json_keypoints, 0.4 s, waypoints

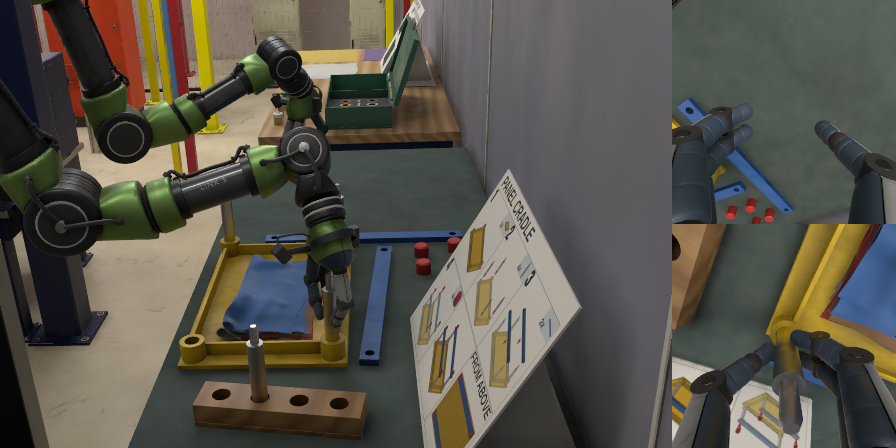R 581 -155 88, -2 1 -100, -50 86 2, 14, tips 0 -16 145, 12 14 147, -12 16 146. L 490 456 132, 0 0 -100, 56 83 -1, 60, tips 0 39 145, 12 -38 146, -12 -38 147. Base. Camera 671 -1145 668, -7 91 -40, 100 6 -4
{"right": {"points": [583.5, -156.4, 208.1, 589.6, -169.2, 87.7, 572.7, -140.2, 88.5], "thumb": [0.0, -15.7, 144.9], "index": [11.5, 14.4, 146.7], "middle": [-11.5, 15.6, 146.3]}, "left": {"points": [490.0, 456.5, 251.6, 512.3, 489.0, 131.4, 467.0, 422.7, 131.9], "thumb": [0.0, 39.3, 145.5], "index": [11.5, -37.9, 146.5], "middle": [-11.5, -38.3, 146.7]}, "base": [0.0, 0.0, 0.000]}

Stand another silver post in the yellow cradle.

{"right": {"points": [583.4, -156.4, 209.5, 593.6, -176.0, 89.0, 568.6, -133.2, 90.1], "thumb": [0.0, -26.3, 145.1], "index": [11.5, 25.8, 146.8], "middle": [-11.5, 25.5, 146.5]}, "left": {"points": [490.0, 456.5, 251.7, 512.5, 489.4, 131.5, 466.8, 422.5, 131.9], "thumb": [0.0, 39.6, 145.5], "index": [11.5, -38.8, 146.3], "middle": [-11.5, -38.6, 146.7]}}
